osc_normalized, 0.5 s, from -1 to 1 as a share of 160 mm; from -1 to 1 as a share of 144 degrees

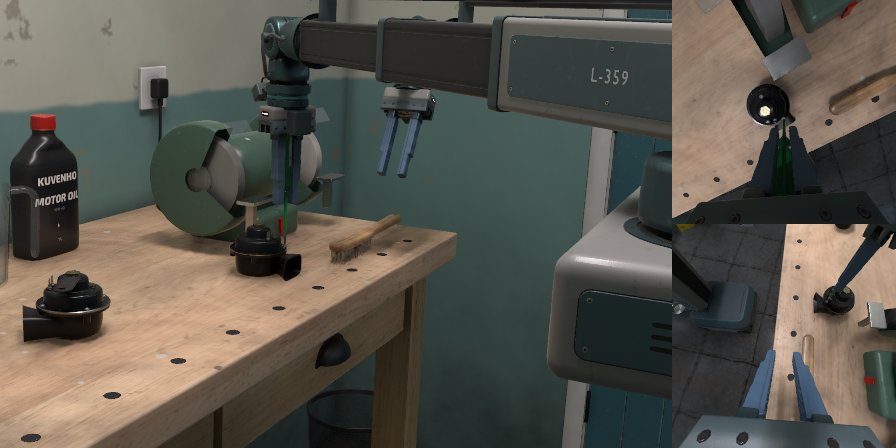R 606 -524 1037, -1 50 -87, 100 0 -1, 24. L 714 -356 1006, 0 0 -100, -42 -91 0, 14. Camera 14 922 1289, 42 -88 -22, -90 -44 4

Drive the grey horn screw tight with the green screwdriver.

[0.000, -0.003, 0.007, 0.000, 0.000, 0.000, 0.39, -0.001, 0.004, 0.007, 0.000, 0.000, 0.028, 0.88]
